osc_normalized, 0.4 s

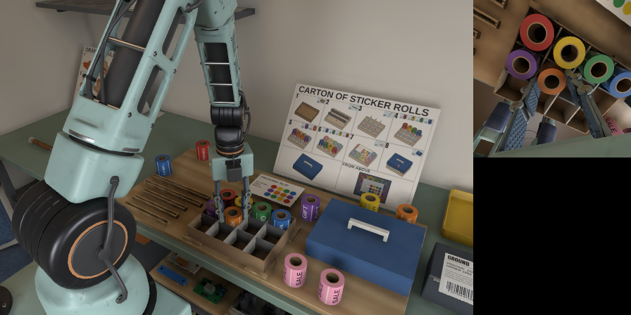R 432 63 81, 1 0 -100, 72 -69 0, 47. Base. Camera -111 -341 664, 69 49 -53, 57 -82 -3

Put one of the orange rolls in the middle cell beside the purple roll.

[0.000, 0.000, 0.000, 0.000, 0.000, 0.000, 0.17, 0.000, 0.000, 0.000]
